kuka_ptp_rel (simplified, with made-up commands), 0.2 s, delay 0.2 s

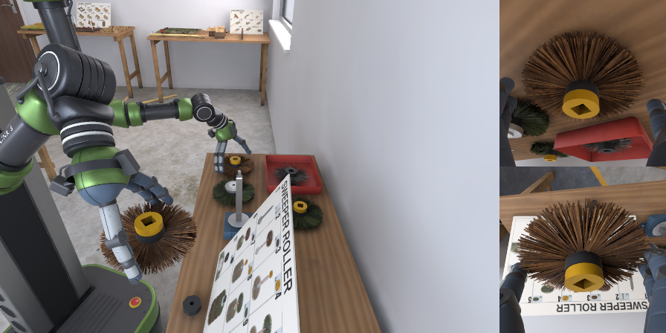R joints -17 11 120 -40 -103 -104, 561 -140 273, 35 13 -93, -34 94 0, 126, tips 0 -76 145, 12 75 146, -12 75 146. L joints 36 -5 96 -10 -47 -133, 462 467 28, 35 -12 -93, 32 95 0, 126, tips 0 85 139, 12 -84 141, -12 -84 141. Torso joints 703. Base. Camera 802 -397 601, -26 80 -54, 94 33 3

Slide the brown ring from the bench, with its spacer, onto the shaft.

R: GRIP(119.1)
L: PTP_REL {A1 0.01, A2 0.03, A3 -0.23, A4 -0.03, A5 0.18, A6 0.03}
L: GRIP(121.2)
L: SET_thumb({thumb_x 0.0, thumb_y -4.0, thumb_z 0.1})
L: SET_index({index_x 0.0, index_y 1.0, index_z 0.4})
L: SET_middle({middle_x 0.0, middle_y 0.9, middle_z 0.0})
